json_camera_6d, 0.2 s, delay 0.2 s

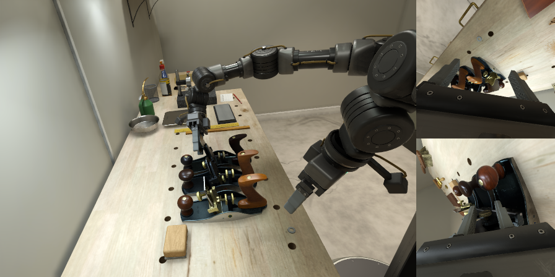R -35 40 857, 4 94 -34, 27 32 91, 37. L 203 111 490, -14 67 73, -79 37 -49, 100. Camera 543, -9 -86 -51
{"right": {"position": [-0.035, 0.040, 0.857], "rotation": [-0.961, 0.130, 0.245, 0.275, 0.320, 0.907], "gripper": 0.037}, "left": {"position": [0.203, 0.111, 0.490], "rotation": [0.600, 0.646, -0.471, -0.787, 0.373, -0.491], "gripper": 0.100}}

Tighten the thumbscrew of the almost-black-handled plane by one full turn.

{"right": {"position": [-0.035, 0.039, 0.856], "rotation": [-0.990, 0.133, 0.047, 0.003, -0.318, 0.948], "gripper": 0.037}, "left": {"position": [0.203, 0.111, 0.489], "rotation": [0.600, 0.647, -0.471, -0.787, 0.374, -0.490], "gripper": 0.100}}
